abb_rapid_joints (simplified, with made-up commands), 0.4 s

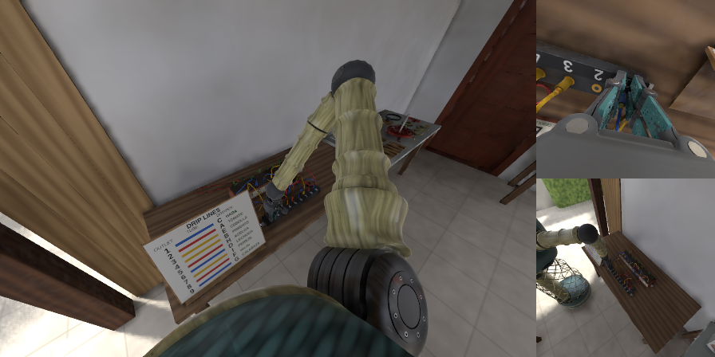R joints 129 53 -5 122 -122 -25 81, 515 -492 57, 14 -4 -99, 14 99 -2, 12. Torso joints 801. Base. Head -45 42. Camera 110 -61 857, 52 -53 -67, -71 -70 0
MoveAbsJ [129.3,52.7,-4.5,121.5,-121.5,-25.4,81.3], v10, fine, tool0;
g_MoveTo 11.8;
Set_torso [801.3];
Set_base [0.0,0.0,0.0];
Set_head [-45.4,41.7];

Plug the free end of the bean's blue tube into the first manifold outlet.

MoveAbsJ [129.7,53.0,-4.8,121.8,-122.0,-25.0,80.9], v10, fine, tool0;
g_MoveTo 23.9;
Set_head [-45.3,41.7];
